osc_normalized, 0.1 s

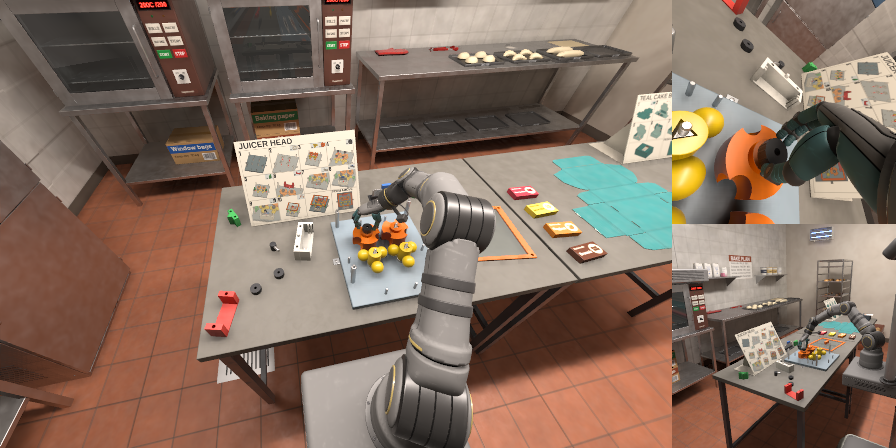R 550 -66 98, 1 -1 -100, 42 91 0, 35, tips 13 15 104, 18 63 105, 4 63 105. Base. Head -12 47. Camera 18 142 712, 67 -14 -73, -20 -98 0

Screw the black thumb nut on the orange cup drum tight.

[-0.003, 0.000, -0.001, 0.000, 0.001, 0.309, 0.25, 0.000, 0.000, 0.000, 0.000, 0.000, 0.000, 0.000, -0.009, 0.000, 0.000, 0.000, 0.000, 0.000, 0.000]
